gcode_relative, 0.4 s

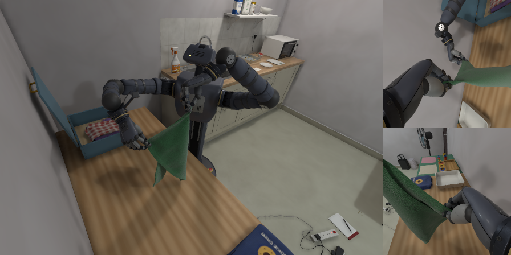R 617 -75 1148, -28 53 -80, 89 46 0, 0, tips 14 42 124, 22 51 126, 3 50 125, -13 47 121, -27 49 110. L 546 72 1323, 48 8 -88, -26 96 -6, 0, tips 16 -44 123, 22 -53 127, 3 -45 125, -13 -47 122, -28 -49 109. Base. Camera 1109 212 1690, -77 -17 -62, -28 96 9

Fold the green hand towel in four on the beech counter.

T1 G91 G1 X-1.8 Y-6.3 Z3.8 A-0.6 B-0.1 C-1.3 S0.5
T2 G91 G1 X1.9 Y2.7 Z-0.4 A0.1 B0.1 C2.1 S0.0
